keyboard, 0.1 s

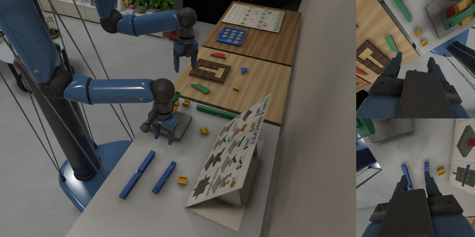R -39 701 581, 0 100 1, 89 1 -45, 46. L 42 637 938, 0 100 0, -93 0 -37, 70. Base. Camera 842, 1 72 70, 100 -2 0

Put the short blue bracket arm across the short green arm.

R> a2 f14 s19
